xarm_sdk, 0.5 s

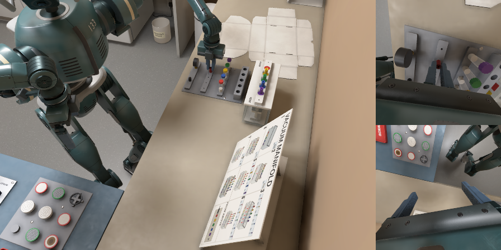R 300 -208 308, 0 -1 -100, -74 68 -1, 110. L 298 469 47, 0 -1 -100, 94 35 0, 12. Base. Camera 908 -399 992, -41 46 -79, 78 62 -4
right.set_servo_cartesian([300.2, -207.6, 307.8, -179.7, -0.4, -132.6])
right.set_gripper_position(850)
left.set_servo_cartesian([297.6, 469.2, 46.5, -179.8, 0.3, 110.5])
left.set_gripper_position(90)
base.move(0.0, 0.0, 0.0)

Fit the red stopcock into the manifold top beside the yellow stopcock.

right.set_servo_cartesian([300.3, -207.6, 307.8, -179.7, -0.4, -132.6])
left.set_servo_cartesian([349.2, 477.7, 106.0, -179.8, 0.3, 110.5])
left.set_gripper_position(0)
